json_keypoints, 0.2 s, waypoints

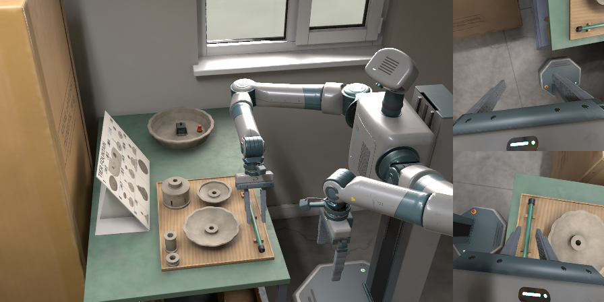R 485 36 65, -1 42 -91, 100 1 0, 40. L 346 392 233, 0 0 -100, 0 -100 0, 128. Base. Camera 757 1366 1321, -10 -81 -58, -99 12 0
{"right": {"points": [485.4, -14.8, 173.3, 454.4, 35.7, 64.7, 514.8, 36.4, 64.5]}, "left": {"points": [346.2, 392.5, 353.0, 346.1, 318.3, 233.1, 345.9, 466.3, 232.8]}, "base": [0.0, 0.0, 0.000]}

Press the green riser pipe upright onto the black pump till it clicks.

{"right": {"points": [485.5, -15.1, 173.4, 454.5, 35.4, 64.8, 514.9, 36.0, 64.6]}, "left": {"points": [346.1, 392.5, 353.0, 346.1, 318.4, 233.0, 345.9, 466.4, 232.9]}, "base": [0.0, -0.2, 0.000]}
